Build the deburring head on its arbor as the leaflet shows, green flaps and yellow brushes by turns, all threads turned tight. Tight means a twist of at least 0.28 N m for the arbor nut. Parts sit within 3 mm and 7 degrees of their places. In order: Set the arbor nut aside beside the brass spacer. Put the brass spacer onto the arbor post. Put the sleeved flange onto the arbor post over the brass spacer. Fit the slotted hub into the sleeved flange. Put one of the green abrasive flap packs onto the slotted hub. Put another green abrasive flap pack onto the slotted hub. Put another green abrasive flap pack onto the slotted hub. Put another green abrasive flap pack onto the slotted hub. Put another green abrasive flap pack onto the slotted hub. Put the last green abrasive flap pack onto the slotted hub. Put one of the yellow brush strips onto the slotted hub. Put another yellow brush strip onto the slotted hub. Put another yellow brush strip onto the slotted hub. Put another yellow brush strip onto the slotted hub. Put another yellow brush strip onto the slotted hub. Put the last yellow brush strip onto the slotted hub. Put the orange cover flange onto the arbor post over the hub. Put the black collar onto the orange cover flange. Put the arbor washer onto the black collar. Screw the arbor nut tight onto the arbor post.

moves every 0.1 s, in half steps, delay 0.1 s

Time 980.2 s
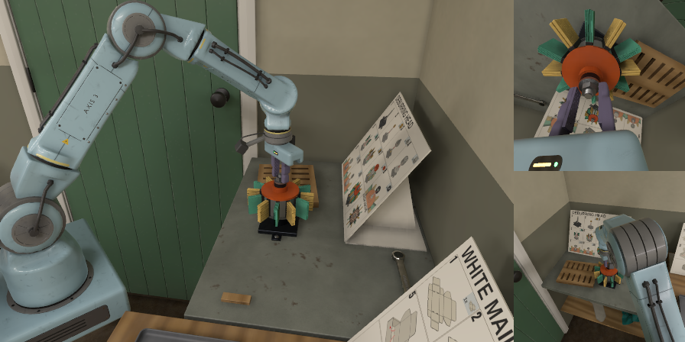C529 R514621461500600501438499578029e447528438

R499498492500428500494
R502500494500460500500e502496491
R504500495500486500477
hold
hold
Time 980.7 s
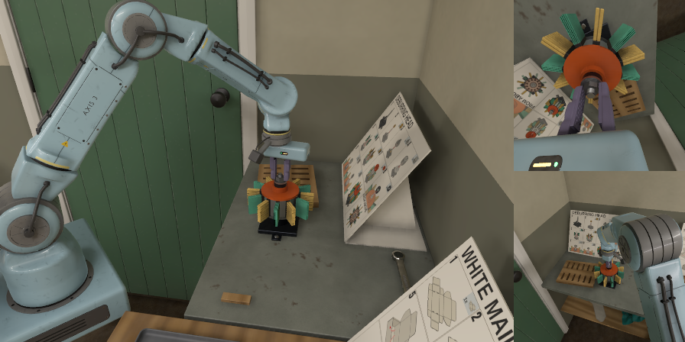C529 R514620459500600501406500533019e448527433

hold
hold
hold
R500500503500526500500
R502500504500556500500
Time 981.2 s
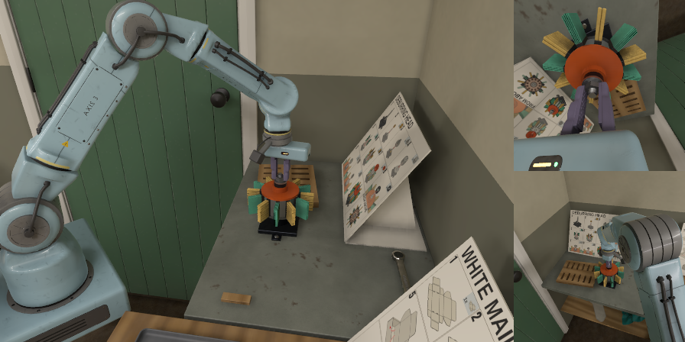C529 R514620459500600501406500533018e448527433

R504500505500584500500
R505500506500602500500
R506500505500610500500
R508502503500612500500
R509502502500612500500
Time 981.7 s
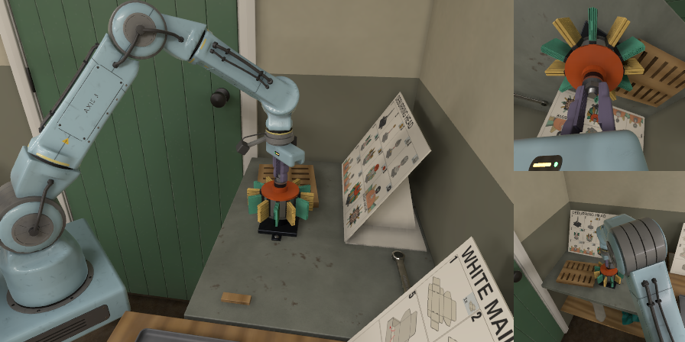C529 R515621460500600501457499590018e446529440

R507502500500612500500e489518544
R507502498500612500500
R507502498500614500500
R506502495500612500500
R505502494500612500500
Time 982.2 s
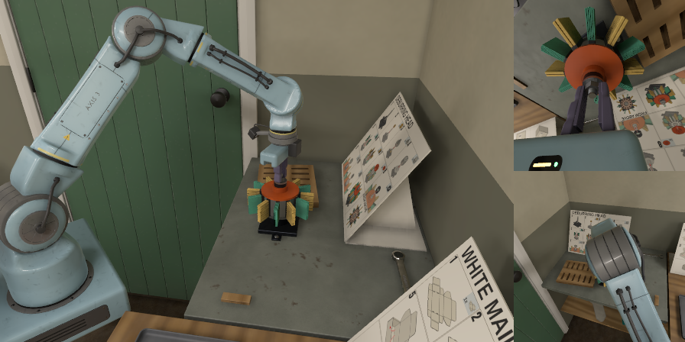C529 R518621460500600501557500582018e444534450

R503502492500612500500
R502502494500610500500
R500502493500612500500
R498502493500612500500e490534545
R496502492500614500500
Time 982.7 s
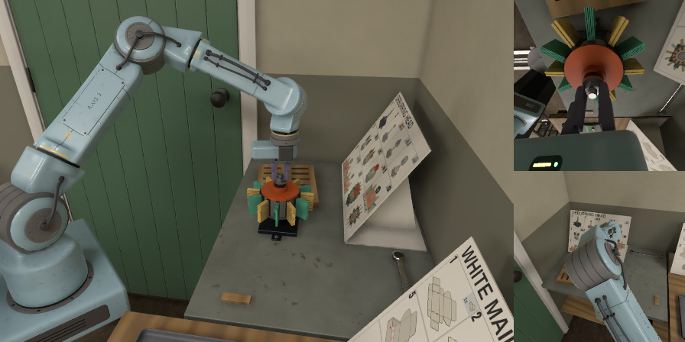C529 R519621458500600500600500491018e442540460

R495502494500612500500
R494502495500612500500
R492502497500614500500
R491502498500614500500
R491502498500608500500
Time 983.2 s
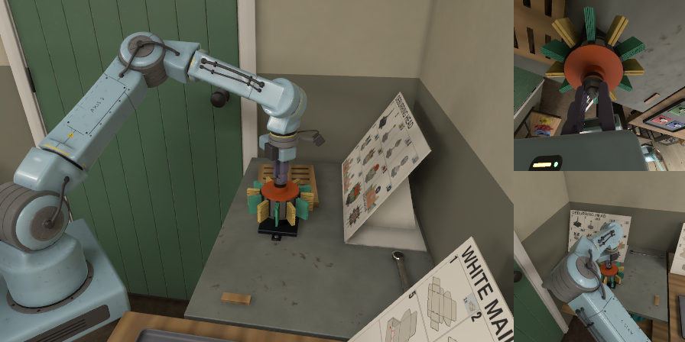C529 R517621456500600500542500409018e439550472

R493502500500584500500
R496502502500552500500
R499502502500526500500
R499502502
hold
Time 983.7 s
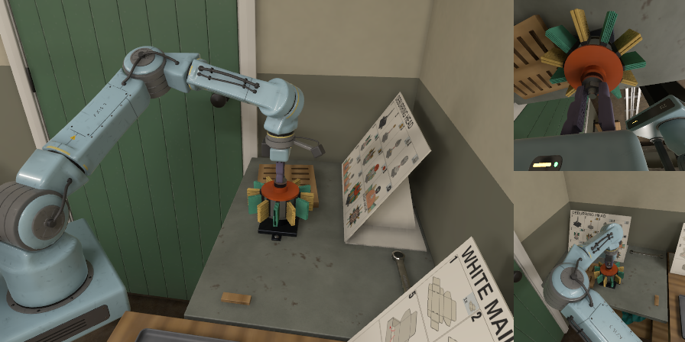C529 R516621455500600500482500402018e438558478

hold
R499502502500512500500
R499502502500522500500
R499502502500522500500
R499502502500518500500
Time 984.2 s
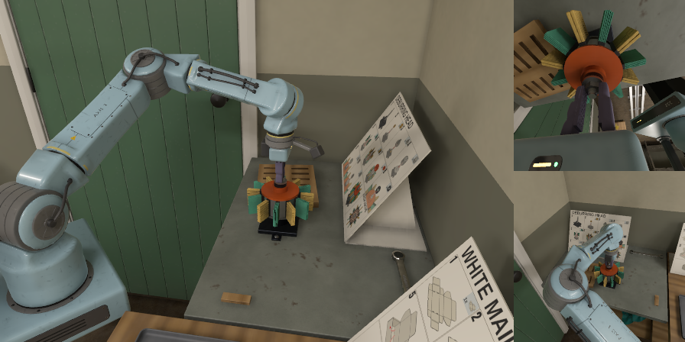C529 R516622455500600499474499403018e437559479

R499502502502512501500
hold
hold
R499502502500504500510
R499502502500502500509
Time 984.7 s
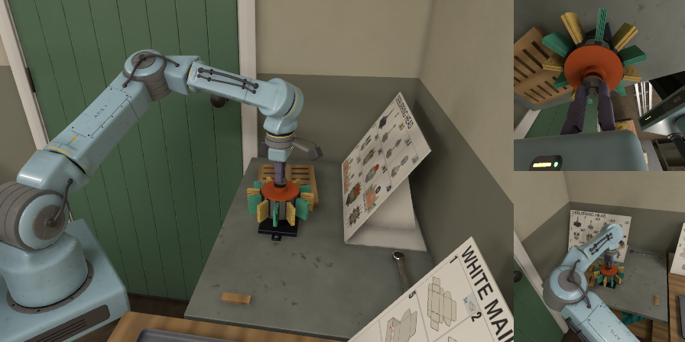C529 R516622455499600500467500405018e437560480

hold
hold
R500500500
R500498497
R498494496500500500500
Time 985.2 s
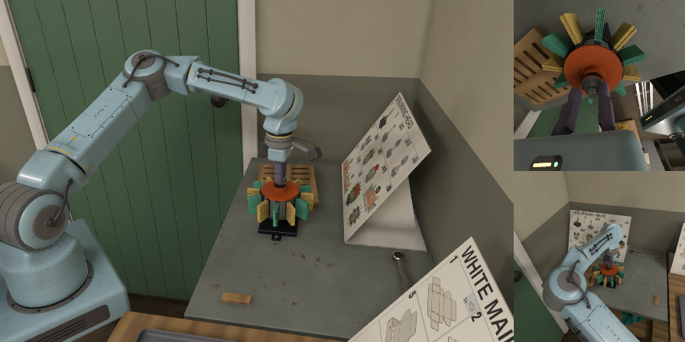C529 R516621455500600499466499406027e437560480

R498488493
R499474484498500493505
R502456471495500484500e479488504
R503442454491500473512
R503434437487498465500
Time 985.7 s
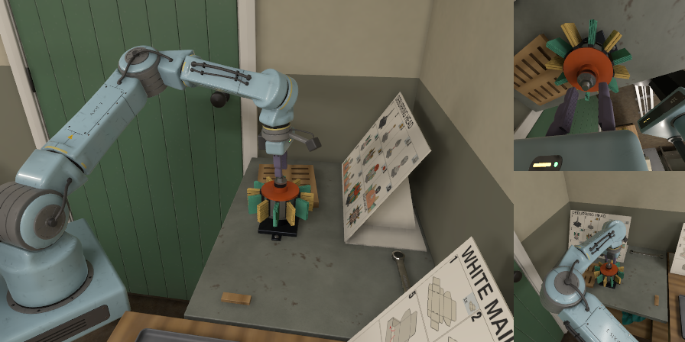C529 R516614450508600497466500406034e435558480

R504434430486500462509
R503440434486500462500
R505454448488500470503
R502472468492500481500
R502488484
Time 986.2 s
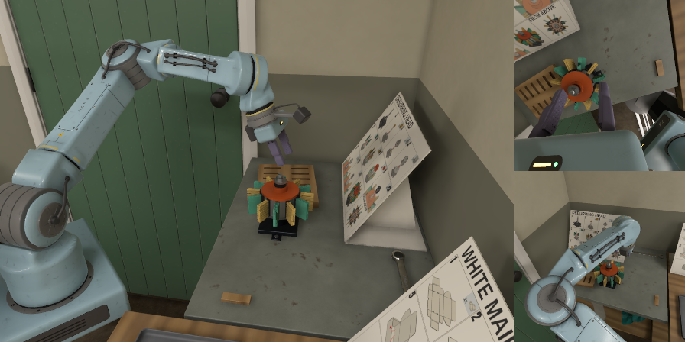C529 R517598434538591486466500406050e425554482

R499496494498500496500
R500498497
hold
hold
hold
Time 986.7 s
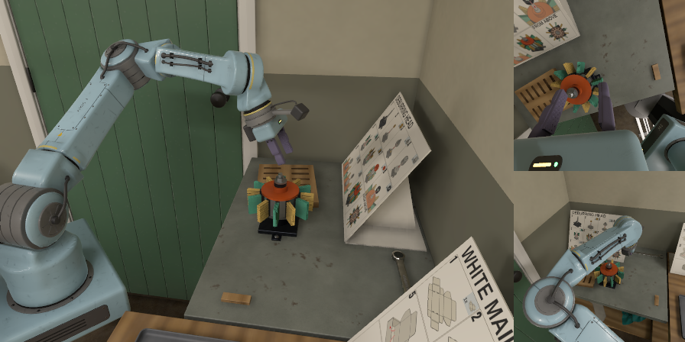C529 R517597433541590485466499406050e424554482

hold
hold
hold
hold
hold
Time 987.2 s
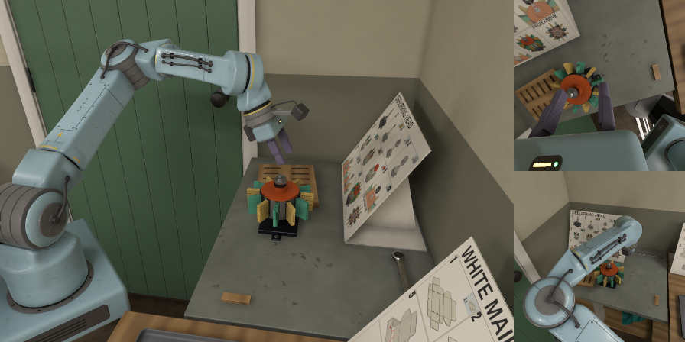C529 R517597433541590485466499406050e424554482

done
